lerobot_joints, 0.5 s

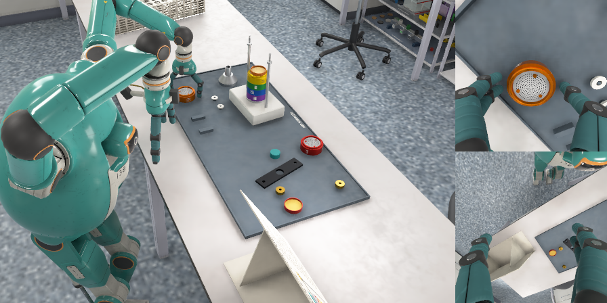R joints -12 146 62 97 -36 100 141, 319 -191 367, 0 0 -100, 1 100 0, 126, tips 0 -75 146, 12 74 147, -12 74 147. L joints 103 126 -111 126 -85 70 9, 256 492 31, -1 1 -100, 99 -14 -1, 93, tips 0 56 145, 12 -55 147, -12 -55 147. Torso joints 472. Base. Camera 544 -1090 1108, -6 76 -65, 100 9 1
{"right_j1.pos": -12.2, "right_j2.pos": 145.8, "right_j3.pos": 62.5, "right_j4.pos": 97.1, "right_j5.pos": -35.9, "right_j6.pos": 99.7, "right_j7.pos": 141.2, "right_grip.pos": 100, "right_thumb_x.pos": 0.0, "right_thumb_y.pos": -74.9, "right_thumb_z.pos": 145.6, "right_index_x.pos": 11.5, "right_index_y.pos": 73.6, "right_index_z.pos": 146.7, "right_middle_x.pos": -11.5, "right_middle_y.pos": 73.6, "right_middle_z.pos": 146.7, "left_j1.pos": 102.7, "left_j2.pos": 125.8, "left_j3.pos": -110.9, "left_j4.pos": 125.8, "left_j5.pos": -85.3, "left_j6.pos": 70.0, "left_j7.pos": 8.8, "left_grip.pos": 74, "left_thumb_x.pos": 0.0, "left_thumb_y.pos": 55.6, "left_thumb_z.pos": 145.4, "left_index_x.pos": 11.5, "left_index_y.pos": -54.7, "left_index_z.pos": 146.9, "left_middle_x.pos": -11.5, "left_middle_y.pos": -54.6, "left_middle_z.pos": 146.8, "t1.pos": 472.1, "forward.pos": 0.0, "left.pos": 0.0, "turn_left.pos": 0.0}

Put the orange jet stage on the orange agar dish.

{"right_j1.pos": -12.2, "right_j2.pos": 145.8, "right_j3.pos": 62.5, "right_j4.pos": 97.1, "right_j5.pos": -35.9, "right_j6.pos": 99.7, "right_j7.pos": 141.2, "right_grip.pos": 100, "right_thumb_x.pos": 0.0, "right_thumb_y.pos": -74.9, "right_thumb_z.pos": 145.6, "right_index_x.pos": 11.5, "right_index_y.pos": 73.6, "right_index_z.pos": 146.8, "right_middle_x.pos": -11.5, "right_middle_y.pos": 73.6, "right_middle_z.pos": 146.8, "left_j1.pos": 102.4, "left_j2.pos": 125.6, "left_j3.pos": -111.2, "left_j4.pos": 125.7, "left_j5.pos": -85.7, "left_j6.pos": 69.3, "left_j7.pos": 9.0, "left_grip.pos": 54, "left_thumb_x.pos": 0.0, "left_thumb_y.pos": 41.6, "left_thumb_z.pos": 145.4, "left_index_x.pos": 11.5, "left_index_y.pos": -43.7, "left_index_z.pos": 146.9, "left_middle_x.pos": -11.5, "left_middle_y.pos": -43.6, "left_middle_z.pos": 146.8, "t1.pos": 472.1, "forward.pos": 0.0, "left.pos": -0.1, "turn_left.pos": 0.0}
